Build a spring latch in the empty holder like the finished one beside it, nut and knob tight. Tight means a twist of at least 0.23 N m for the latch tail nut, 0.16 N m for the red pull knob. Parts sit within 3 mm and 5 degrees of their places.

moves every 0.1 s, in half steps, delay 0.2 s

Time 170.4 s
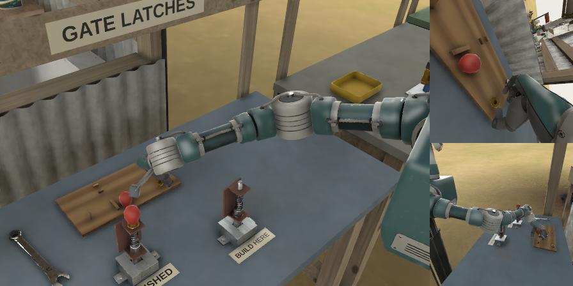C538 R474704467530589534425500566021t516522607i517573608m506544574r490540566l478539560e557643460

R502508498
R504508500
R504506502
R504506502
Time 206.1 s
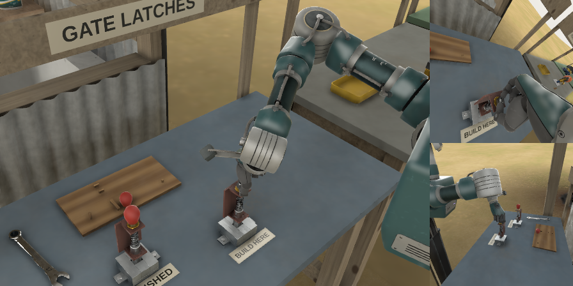C538 R526672428500600500493500600006t518532607i518561609m506545562r490542556l478542551e562596471

R498494502500396500500t500497500i500503500
R500496502500384500500t499493501i499508499m500499503r500499502l500499502e575482565
R498498500500382500500t499495500m500498507r500499503l501498505
R498498498500380502500t499497499m500498507r500499507l500499504e599498571
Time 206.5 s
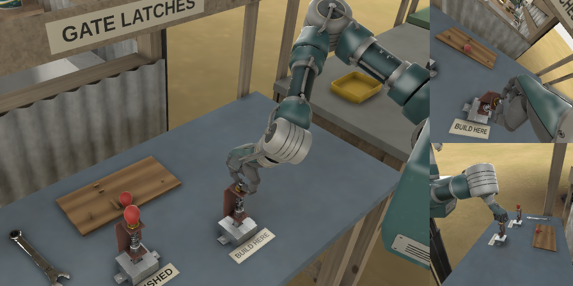C538 R525672429501600500431501573012t518528607i518565609m506545563r490541557l478541551e573592481

R498500498500382502500m500499507l500499503
R498498498500392502500m500500505r500500504l500500502e586496546
R496498498498402500500r500500502
R496498494498416500500m500501502r500500502l500500502e536460500
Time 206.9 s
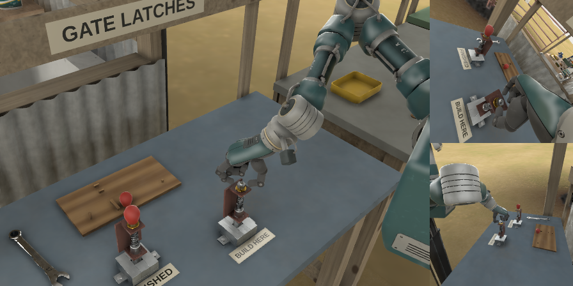C538 R525672429500600501400501496017t517525606i517570608m506543572r490540563l478540556e592591493

R496498496498434500500r500500502
R496498496498448502500m500500501l500500502
R498498498498452502500e507518512
R498498498500452502500l501499502e509562530
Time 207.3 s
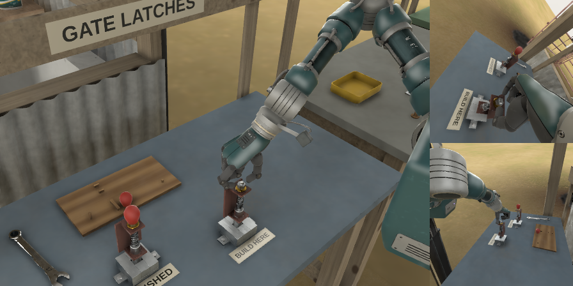C538 R524672428500600500415500447017t517525606i517570608m506544574r490540565l478540558e596583492

R500500498500446500500l501500501e508600538
R502500496500434500500l501500501e497620530
R502500494500428500500e489622519
R500500494500418500500e468606500
